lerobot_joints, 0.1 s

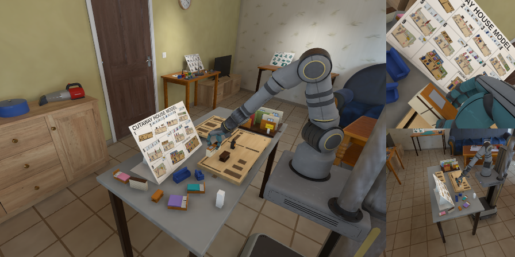R joints -46 17 -37 131 112 2 -96, 462 66 126, 0 1 -100, 100 -4 0, 19, tips 12 24 104, 20 55 105, 5 56 105. Torso joints 576. Base. Camera 89 784 637, 51 -73 -46, -81 -58 2
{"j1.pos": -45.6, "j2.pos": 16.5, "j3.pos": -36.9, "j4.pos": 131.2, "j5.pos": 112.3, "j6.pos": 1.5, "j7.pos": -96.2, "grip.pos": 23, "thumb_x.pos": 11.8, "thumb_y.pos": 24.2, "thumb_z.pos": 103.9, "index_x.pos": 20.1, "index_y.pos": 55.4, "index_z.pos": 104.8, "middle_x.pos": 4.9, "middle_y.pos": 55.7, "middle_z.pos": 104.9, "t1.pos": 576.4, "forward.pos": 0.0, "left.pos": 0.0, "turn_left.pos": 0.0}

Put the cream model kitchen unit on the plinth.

{"j1.pos": -24.9, "j2.pos": 18.4, "j3.pos": -32.8, "j4.pos": 127.9, "j5.pos": 96.3, "j6.pos": 11.7, "j7.pos": -93.4, "grip.pos": 5, "thumb_x.pos": 13.0, "thumb_y.pos": 42.0, "thumb_z.pos": 98.0, "index_x.pos": 19.0, "index_y.pos": 46.8, "index_z.pos": 102.5, "middle_x.pos": 4.4, "middle_y.pos": 46.1, "middle_z.pos": 100.8, "t1.pos": 576.4, "forward.pos": 0.0, "left.pos": 0.1, "turn_left.pos": 0.0}
